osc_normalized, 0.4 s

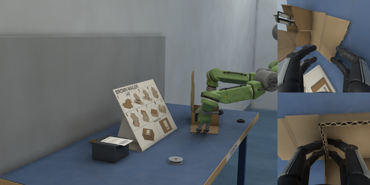R 522 -121 856, 18 0 -98, 2 100 0, 0, tips 18 2 141, 18 15 141, -18 10 145, -18 -4 144. L 541 244 884, 19 -71 -68, -17 66 -73, 52, tips 18 40 147, 18 -27 146, -18 -28 146, -18 28 146. Base. Camera 498 2014 1350, 20 -96 -17, -98 -21 0

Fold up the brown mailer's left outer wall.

[0.000, -0.002, 0.000, 0.000, 0.000, 0.000, 1.00, 0.000, 0.000, 0.000, 0.000, 0.000, 0.000, 0.000, 0.000, 0.000, 0.000, 0.000, 0.000, -0.006, -0.057, 0.186, -0.173, -0.050, 0.004, 0.37, 0.004, -0.047, -0.009, 0.000, 0.000, 0.000, 0.000, 0.000, 0.000, 0.000, 0.000, 0.000, 0.000, 0.000, 0.000]
